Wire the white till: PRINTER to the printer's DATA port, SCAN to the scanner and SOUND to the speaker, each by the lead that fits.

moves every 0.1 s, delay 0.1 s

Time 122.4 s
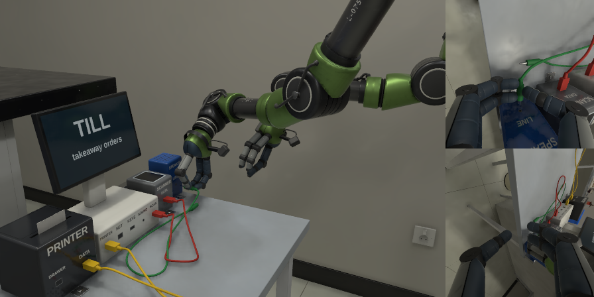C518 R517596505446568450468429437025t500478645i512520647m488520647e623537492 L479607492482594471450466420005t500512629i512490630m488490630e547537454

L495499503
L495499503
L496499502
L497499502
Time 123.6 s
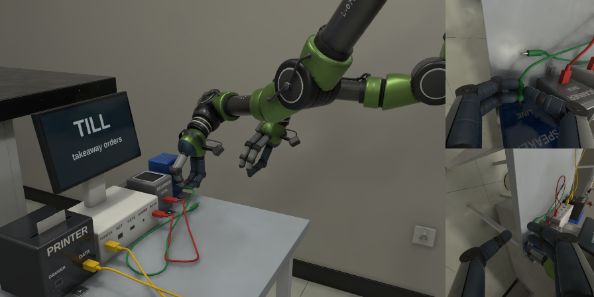C518 R517596505446568450468429437025t500478645i512520647m488520647e623537492 L476607494482594471453466419004t500512628i512490630m488490630e543534458

hold
hold
Lt500491495i500508496m500507496
Lt500490494i500509495m500508495
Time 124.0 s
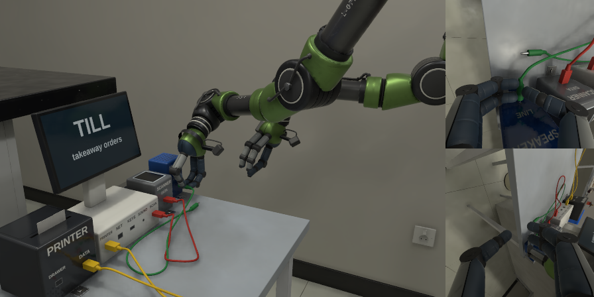C518 R517596505446568450468429437025t500478645i512520647m488520647e623537492 L476607494482594471453466419004t500511628i512490630m488491630e543534458

hold
L498498501
L497498502m500508496
hold
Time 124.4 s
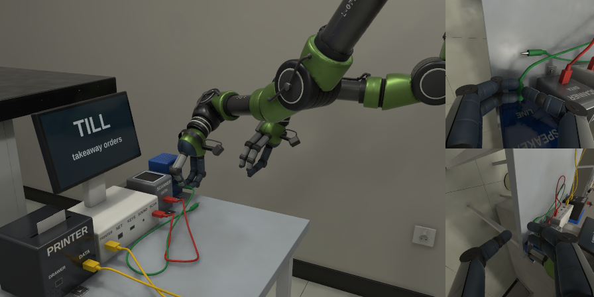C518 R517596505446568450468429437025t500478645i512520647m488520647e623537492 L475607494482594471452466419003t500510627i512490630m488491630e543533458

L497498502
hold
hold
hold
